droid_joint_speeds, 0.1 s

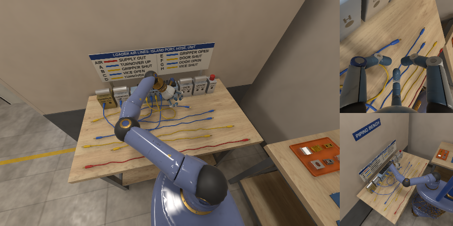R joints -52 85 -89 81 48 77 134, 574 -41 89, -9 -62 -78, -92 -26 30, 23, tips 0 -20 133, 17 9 132, -17 10 133. Torso joints 543. Base. Head -12 52. Camera 14 135 710, 60 -13 -79, -21 -98 0

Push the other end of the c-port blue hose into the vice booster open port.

[0.35, -0.03, 0.18, -0.18, 0.17, 0.21, 0.31, 0.83, 0.000, 0.000, 0.000, 0.000, 0.000, 0.000, 0.000, 0.000, 0.000, 0.000, 0.000, 0.000, 0.00, 0.00, 0.00]
